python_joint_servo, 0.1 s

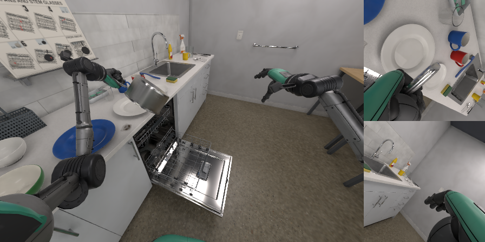R joints 46 42 -22 94 41 -47 11, 674 -261 1141, 58 11 -81, 79 19 59, 96, tips 15 -12 123, 22 106 124, 3 106 126, -13 106 122, -28 104 102. L joints 45 18 15 90 22 -79 141, 675 400 1183, 96 -27 5, -13 -32 94, 0, tips 16 -64 102, 21 -42 63, 6 -40 64, -10 -38 59, -21 -37 54. Torso joints 323. Base. Head 9 37. Camera 111 12 1388, 75 12 -65, 15 -99 -1
right.servo_j([0.797, 0.727, -0.391, 1.646, 0.711, -0.816, 0.191])
right.gripper.move(0.096)
right.move_thumb(0.015, -0.012, 0.123)
right.move_index(0.022, 0.106, 0.124)
right.move_middle(0.003, 0.106, 0.126)
right.move_ring(-0.013, 0.106, 0.122)
right.move_little(-0.028, 0.104, 0.102)
left.servo_j([0.782, 0.307, 0.260, 1.574, 0.389, -1.377, 2.458])
left.gripper.move(0.000)
left.move_thumb(0.016, -0.064, 0.102)
left.move_index(0.021, -0.042, 0.063)
left.move_middle(0.006, -0.040, 0.064)
left.move_ring(-0.010, -0.038, 0.059)
left.move_little(-0.021, -0.037, 0.054)
torso.move(0.323)
base.move(0.000, 0.000, 0.000)
head.move(0.151, 0.653)

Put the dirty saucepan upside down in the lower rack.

right.servo_j([0.793, 0.730, -0.388, 1.655, 0.708, -0.818, 0.195])
right.move_index(0.021, 0.106, 0.125)
left.servo_j([0.791, 0.307, 0.268, 1.572, 0.399, -1.402, 2.471])
left.move_thumb(0.018, -0.076, 0.092)
left.move_index(0.020, -0.041, 0.061)
left.move_middle(0.006, -0.038, 0.062)
left.move_ring(-0.010, -0.038, 0.058)
base.move(0.027, -0.029, -0.088)
head.move(0.152, 0.653)
